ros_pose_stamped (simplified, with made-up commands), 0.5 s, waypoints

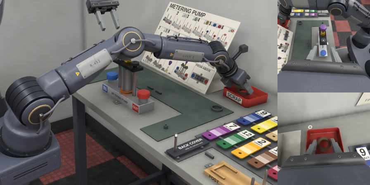R 793 -456 43, 68 -18 -71, -24 -97 1, 48. L 490 -47 242, -19 -68 -71, -96 27 0, 46. Base. Camera -420 -1111 620, 64 64 -42, 71 -70 3
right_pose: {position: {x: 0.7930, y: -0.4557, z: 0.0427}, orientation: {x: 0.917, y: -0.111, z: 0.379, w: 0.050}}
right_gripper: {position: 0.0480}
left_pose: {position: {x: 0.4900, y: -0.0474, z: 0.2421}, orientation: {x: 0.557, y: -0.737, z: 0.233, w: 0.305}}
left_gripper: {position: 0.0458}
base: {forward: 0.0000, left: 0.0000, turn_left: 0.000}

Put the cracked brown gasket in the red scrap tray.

right_pose: {position: {x: 0.7935, y: -0.4563, z: 0.0170}, orientation: {x: 0.917, y: -0.112, z: 0.380, w: 0.049}}
right_gripper: {position: 0.0620}
left_pose: {position: {x: 0.4903, y: -0.0475, z: 0.2420}, orientation: {x: 0.557, y: -0.737, z: 0.232, w: 0.305}}
base: {forward: 0.0000, left: -0.0001, turn_left: 0.000}
